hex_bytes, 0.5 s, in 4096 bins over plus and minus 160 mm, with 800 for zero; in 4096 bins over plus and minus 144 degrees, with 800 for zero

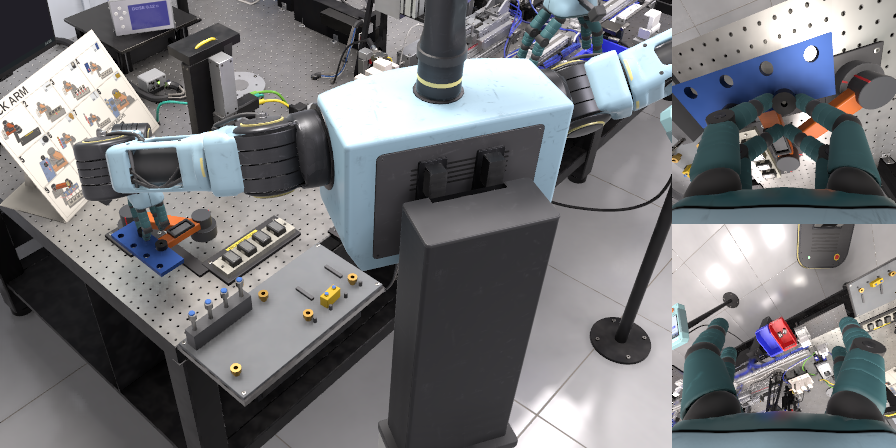R 396 683 1222, 0 100 0, -95 0 -30, 112, tips 19 -66 131, 19 66 131, -19 66 131, -19 -66 131. L -390 1068 1188, 0 100 0, -50 0 87, 18, tips 19 17 130, 19 -17 131, -19 -7 127, -19 6 127. Base. Camera 1180, 0 67 75, 100 0 0

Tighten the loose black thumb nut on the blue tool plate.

7FF8047FF800800800000800800800800800800800800800800800800885730802800806B7AF98800800800800800800800800800800800800800800800
